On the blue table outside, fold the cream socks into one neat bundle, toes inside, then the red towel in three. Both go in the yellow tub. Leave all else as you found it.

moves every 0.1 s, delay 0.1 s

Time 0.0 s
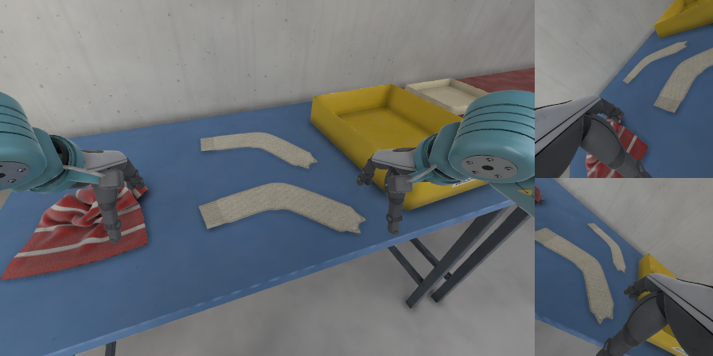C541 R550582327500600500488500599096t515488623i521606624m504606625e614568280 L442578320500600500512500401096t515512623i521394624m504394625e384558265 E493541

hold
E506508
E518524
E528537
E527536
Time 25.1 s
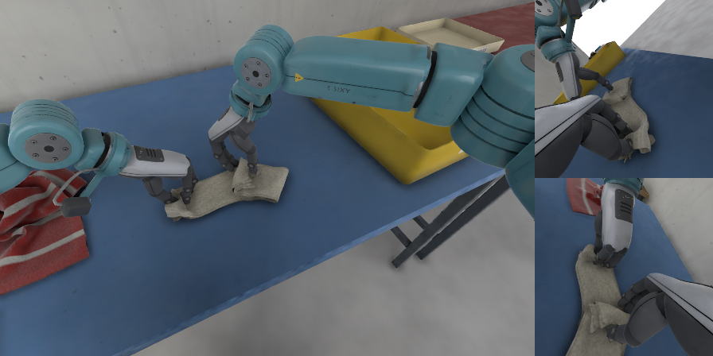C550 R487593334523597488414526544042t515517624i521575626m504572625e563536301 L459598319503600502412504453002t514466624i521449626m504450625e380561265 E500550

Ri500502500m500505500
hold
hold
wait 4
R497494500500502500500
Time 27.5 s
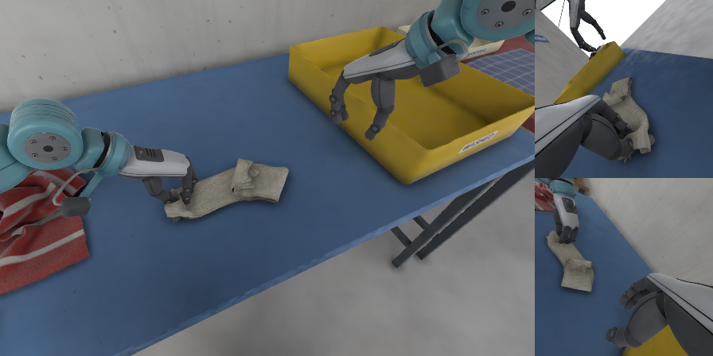C550 R542565333502600498439503579046t515517625i521577626m504577625e616528276 L459598319503600502412504453002t515466624i521449626m504450625e380561265 E500550

R528498500502504502500
R516499501501502501500
hold
hold
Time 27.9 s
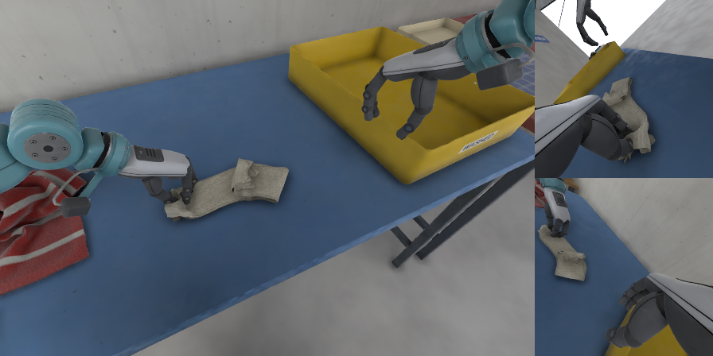C550 R550564333500600500442500581046t515517625i521577626m504577625e621529270 L459598319503600502412504453002t514466624i521449626m504450625e379561265 E500550

R500500501
hold
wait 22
L504491501498503502500
L510477503497507505500
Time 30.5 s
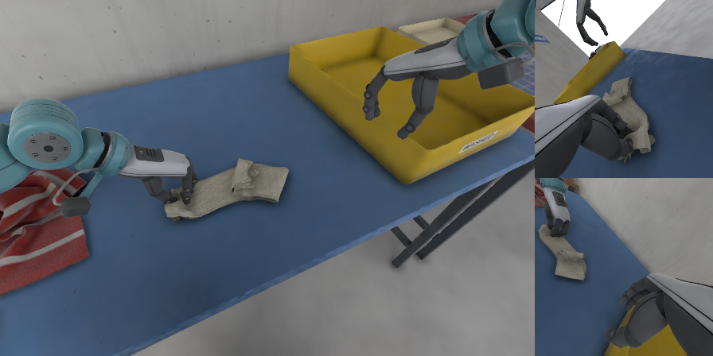C550 R550564333500600500442500581046t515517625i521577626m504577625e621529270 L459598319503600502412504453002t514466624i521449626m504450625e379561265 E500550

L519466506497509507500
L526464507496509508500
L533470509496509509500
R500501500 L539478510497509510500
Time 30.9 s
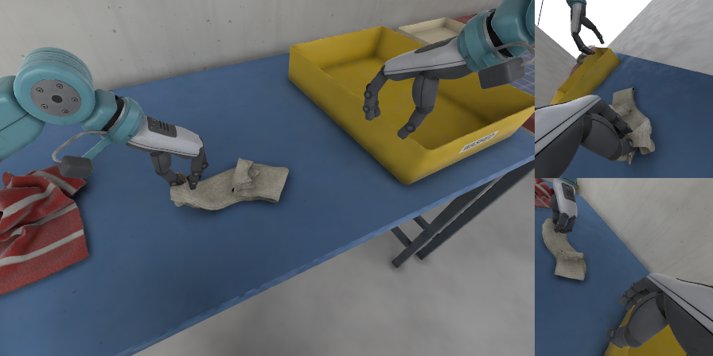C550 R550564333500600500442500581046t515517625i521577626m504577625e621529270 L468584321492600497407492465002t515466624i521449626m504450625e393555283 E500550

L543487511497509510500
L545495511497509511500
L545505511498509512500
L544512511498509513500
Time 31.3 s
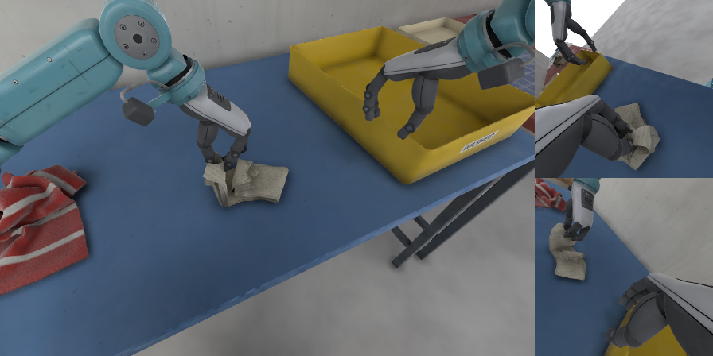C550 R550564333500600500442500581046t515517625i521577626m504577625e621529270 L483579325478597494405477477001t515466625i521449626m504450625e411550294 E500550

L540519510498509514500
L536523508499509514500
L527521506500508512500
L518517504500506509500
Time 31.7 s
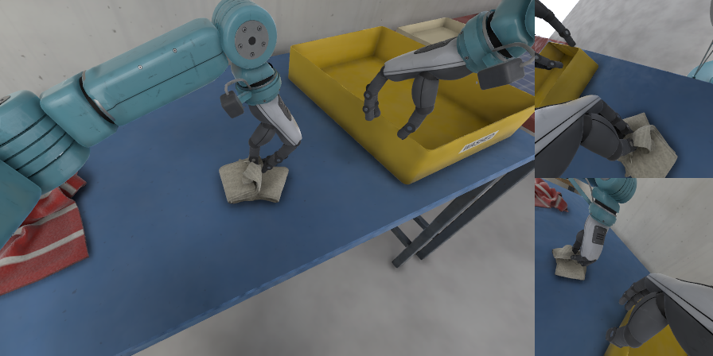C550 R550564333500600500442500581046t515517625i521577626m504577625e621529270 L501588329456590495411456493001t515466625i521449626m504450625e441547301 E500550

L509509502500503505500
hold
hold
L499501500
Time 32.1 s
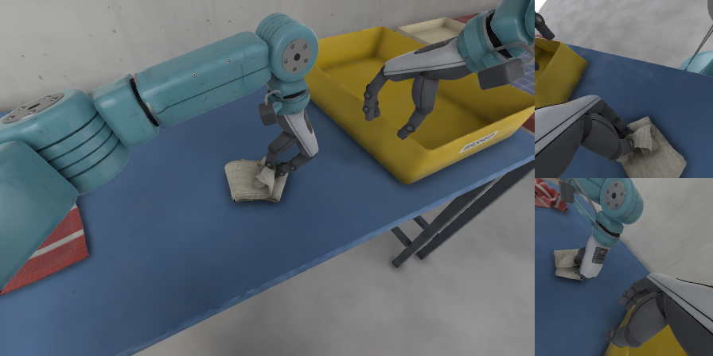C550 R550564333500600500442500581046t515517625i521577626m504577625e621529270 L504591330450586497414450496001t515466625i521449626m504450625e446547301 E500550

hold
hold
Rt500497500i500503500m500503500 Lt501488497i500507498m500503499
Rt500491500i500509500m500509500 Lt500498499i500496500m500493501
Rt500486500i500514500m500514500 Lt500512500i501480501m500482501
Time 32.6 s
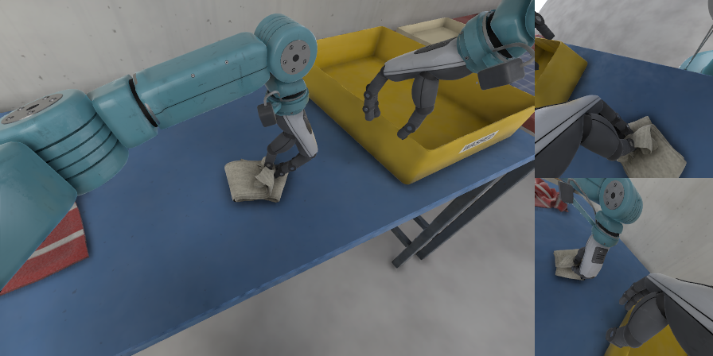C550 R550564333500600500442500581048t515516625i521578626m504578625e621529270 L504591330450587497414450496001t515466625i521449626m504450625e446547301 E500550

Rt500483500i500517500m500517500 Lt500520500i500471500m500472500
Rt500487500 Lt500520500i500474499
Rm500507500 Lt500512500i500485498m500485499
hold
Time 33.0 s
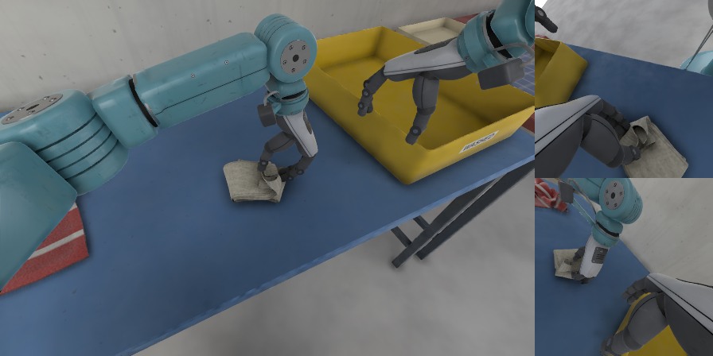C550 R550564333500600500442500581083t515498625i521596626m504596625e621529270 L504591330450587497414450496046t515484625i521423626m504424626e446547301 E500550

Lt500501500
hold
hold
hold
